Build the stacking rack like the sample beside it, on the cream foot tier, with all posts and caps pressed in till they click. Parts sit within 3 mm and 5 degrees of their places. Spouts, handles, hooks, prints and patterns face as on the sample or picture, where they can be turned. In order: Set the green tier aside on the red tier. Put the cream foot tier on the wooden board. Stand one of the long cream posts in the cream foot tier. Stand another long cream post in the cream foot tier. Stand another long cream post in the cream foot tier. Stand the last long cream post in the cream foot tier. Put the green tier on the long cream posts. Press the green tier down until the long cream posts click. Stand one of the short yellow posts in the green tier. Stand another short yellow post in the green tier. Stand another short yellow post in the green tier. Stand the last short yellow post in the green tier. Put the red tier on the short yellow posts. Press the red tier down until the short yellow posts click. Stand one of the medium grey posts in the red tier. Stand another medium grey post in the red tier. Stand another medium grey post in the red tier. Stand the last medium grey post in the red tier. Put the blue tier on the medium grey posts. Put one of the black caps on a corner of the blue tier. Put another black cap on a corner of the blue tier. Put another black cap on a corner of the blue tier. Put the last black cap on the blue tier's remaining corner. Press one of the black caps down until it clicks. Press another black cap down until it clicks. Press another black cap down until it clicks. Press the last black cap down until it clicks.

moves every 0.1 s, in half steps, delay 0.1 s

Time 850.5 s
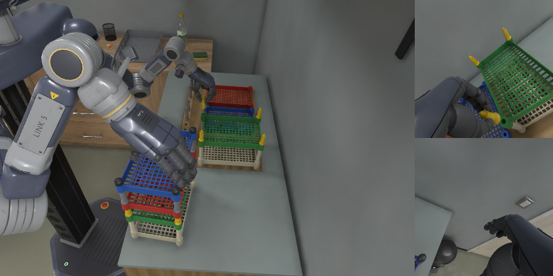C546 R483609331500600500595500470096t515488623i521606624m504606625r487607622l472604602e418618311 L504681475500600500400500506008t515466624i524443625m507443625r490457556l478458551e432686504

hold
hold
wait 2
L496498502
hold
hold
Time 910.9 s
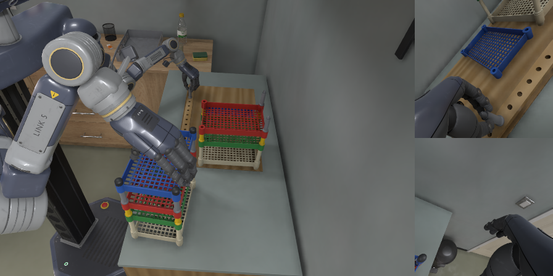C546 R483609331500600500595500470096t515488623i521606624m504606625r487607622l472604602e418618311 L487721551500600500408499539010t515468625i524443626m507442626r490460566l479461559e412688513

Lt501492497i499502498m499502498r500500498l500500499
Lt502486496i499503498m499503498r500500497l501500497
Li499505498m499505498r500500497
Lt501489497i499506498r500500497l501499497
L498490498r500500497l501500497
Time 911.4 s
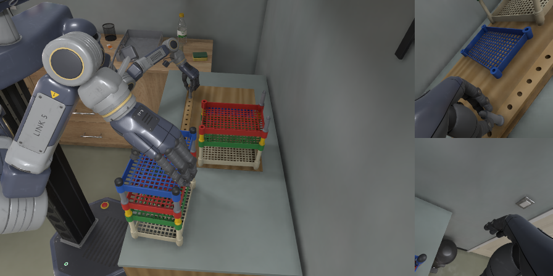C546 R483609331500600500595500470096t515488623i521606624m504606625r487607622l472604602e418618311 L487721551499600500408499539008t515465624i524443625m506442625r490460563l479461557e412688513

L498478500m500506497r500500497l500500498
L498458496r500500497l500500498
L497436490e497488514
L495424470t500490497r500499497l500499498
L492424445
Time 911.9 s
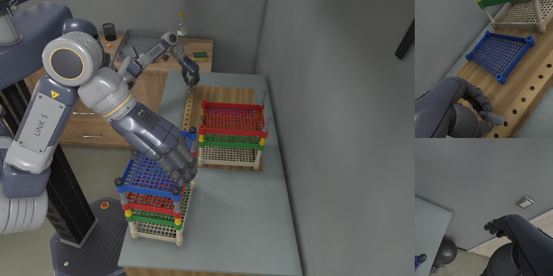C546 R484609331500600500595500470096t515488623i521606624m504606625r487607622l472604602e418618311 L487710549500600501408499539007t515465624i524443625m506443625r490460559l479461553e412686515

L492430422500496500500
L491438412500490500500m500505498r500499499l500499499
L492444408498488500500
L492448406498490500500
L492452406498492500500r499499499l500499499e504510483
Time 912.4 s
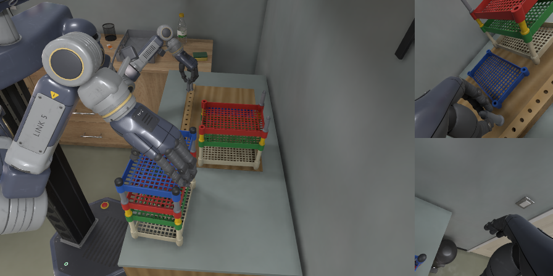C546 R483609331500600500595500470096t515488623i521606624m504606625r487607622l472604602e418618311 L486693527500600501406500533008t515465624i524443625m506442625r490459557l478459551e412690510

L494454406498492500500e511504489
L498452406500492500500e521500494
L502452403500492500500e528494501
L504452405498492500500e528482519
L508454405498492498500e526462541
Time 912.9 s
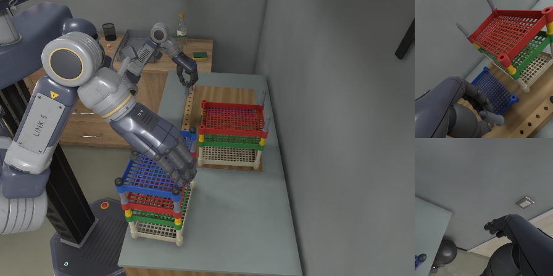C546 R483609331500600500595500470096t515488623i521606624m504606625r487607622l472604602e418618311 L486680501500600501403500525008t515465624i524443625m506442625r490458556l478458551e416691507

L512454406498492500500e536446553
L514456406498490500500e552430553
L518456406498490500500e565418548
L520456405498492500500e576404538
L524456405498492498500e581392524
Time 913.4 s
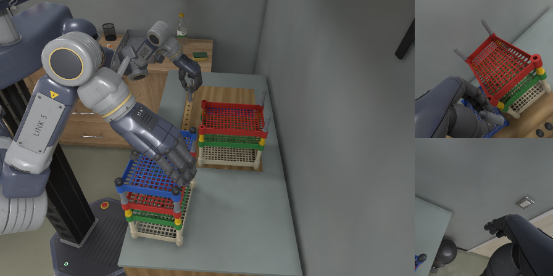C546 R483609331500600500595500470096t515488623i521606624m504606625r487607622l472604602e418618311 L491668474500600501402500518008t515465624i524443625m506442625r490458556l478458551e428674520

L525458407498490498500e585390505
L525460407498488500500e588392481
L524462405498486500500e586400461
L525472407498490498500e573412450
L523488413500494498500e560436443
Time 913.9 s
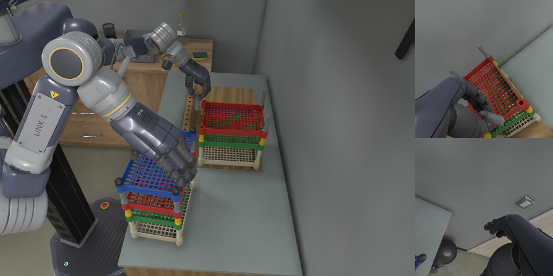C546 R483609331500600500595500470096t515488623i521606624m504606625r487607622l472604602e418618311 L499657448500600500400500507008t515465624i524443625m506442625r490458556l478458551e452644519

L515502434e543472449
L506516465e519502474
L501518490
L498508500
hold
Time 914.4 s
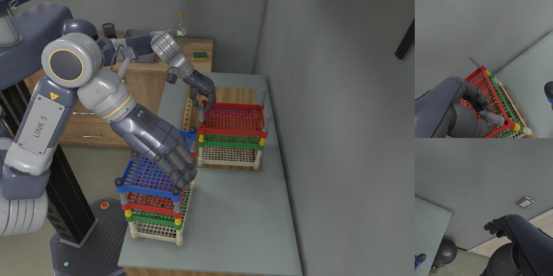C546 R483609331500600500595500470096t515488623i521606624m504606625r487607622l472604602e418618311 L502660436500600501400500506008t515465624i524443625m506442625r490458556l478458551e461637510

hold
hold
L500512500
L502524502
L502530504
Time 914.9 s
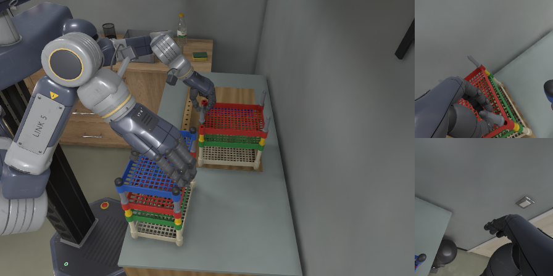C546 R483609331500600500595500470096t515488623i521606624m504606625r487607622l472604602e418618311 L503661436500600501400500506008t515465624i524443625m506442625r490458556l478458551e461638510

L500530502
L498524500
L496518500
L498510500
L498502500
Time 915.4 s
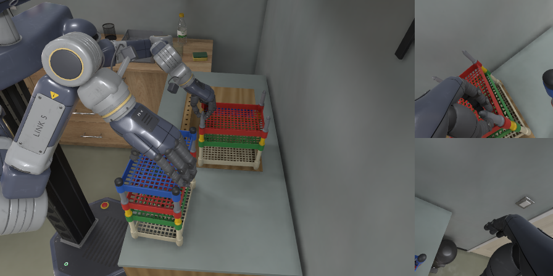C546 R483609331500600500595500470096t515488623i521606624m504606625r487607622l472604602e418618311 L503669437500600501400500506008t515465624i524443625m506442625r490458556l478458551e460643511

hold
hold
Lt499491497r500499500
hold
L498500502
hold
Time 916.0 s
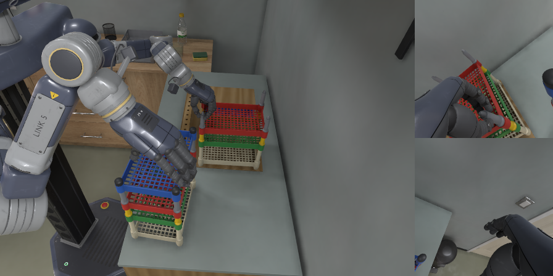C546 R483609331500600500595500470096t515488623i521606624m504606625r487607622l472604602e418618311 L503669437500600500400500506008t514466624i524444625m506442625r490457556l478458551e459643511

hold
hold
Lt500495499i499503499m500503499
Lt501500500i500501500m500501500
Lt500502500i500498500m500498500
Lt500502500i500497500m500497500
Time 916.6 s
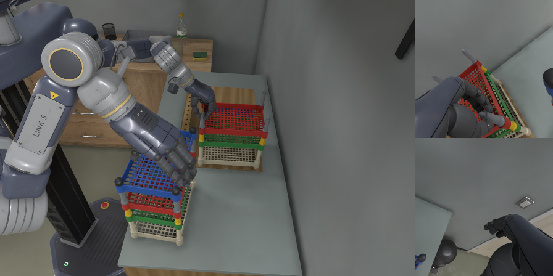C546 R483609331500600500595500470096t515488623i521606624m504606625r487607622l472604602e418618311 L503669437500600500400500506009t514467624i524444625m506442625r490457556l478458551e459643511

Lt500503500i500496500m500496500
Lt500507500i500490500m500491500r500501502l500501501
Lt500508500i500489500m500490500r500502504l501503503
Lr500501503l500501504
Lt501503500m500497500r500501506l500501503
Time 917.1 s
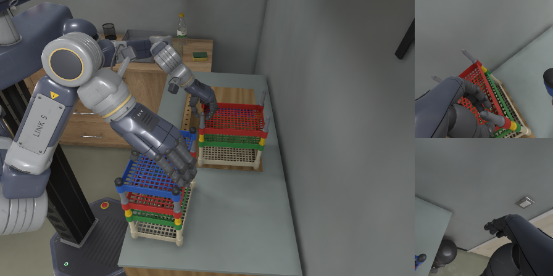C546 R483609331500600500595500470096t515488623i521606624m504606625r487607622l472604602e418618311 L503669437500600500400500506026t514474624i524434625m506433625r490458558l478460552e459643511

Ll501501505
Lr500501505
Lr500500502l501500504
L496496500r500500502
L496492500
